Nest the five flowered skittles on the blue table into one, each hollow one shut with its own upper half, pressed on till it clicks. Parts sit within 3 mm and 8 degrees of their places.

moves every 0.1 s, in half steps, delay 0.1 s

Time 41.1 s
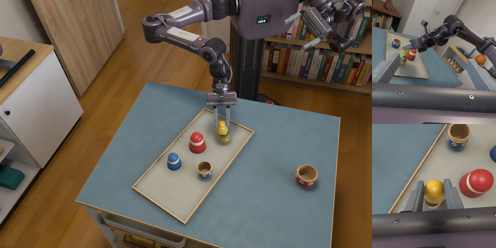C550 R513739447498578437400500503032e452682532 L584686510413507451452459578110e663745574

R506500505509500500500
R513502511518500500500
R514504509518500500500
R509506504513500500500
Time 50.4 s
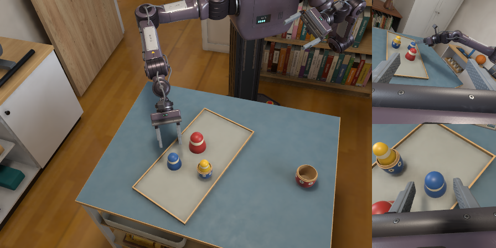C550 R463744432510567427401500486063e443683556 L584686510413507451452459578110e663745574

R504514487
R506528478
R507534472498500499500
R507534477
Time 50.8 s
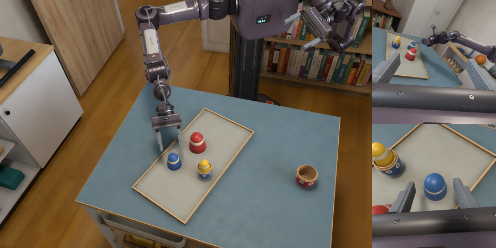C550 R464748428510567427401500486063e443684552 L584686510413507451452459578110e663745574

R505528485
R503520493
R502512496500502500467
R502506501
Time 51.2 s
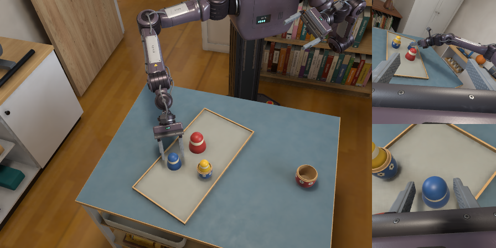C550 R465755424511567426401500486063e445685547 L584686510413507451452459578110e663745574

R501502503
hold
hold
hold
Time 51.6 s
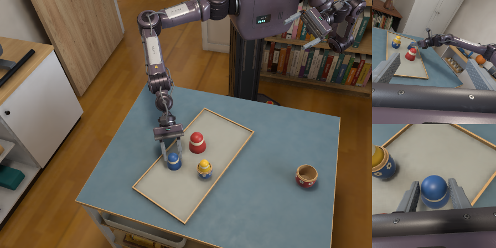C550 R465756424510567426401500486042e445685546 L584686510413507451452459578110e663745574

hold
hold
R504484502
R506470501
R513456500500502500500
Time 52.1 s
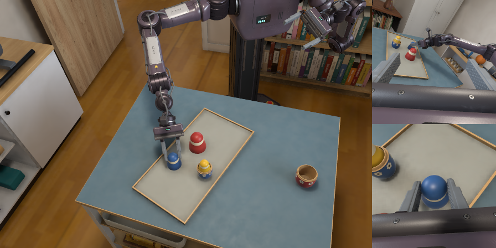C550 R465755424510567426401500486042e445685546 L584686510413507451452459578110e663745574

R521444497500504500500
R530432492500508500500
R537428489500510500500
R536434491500508500500
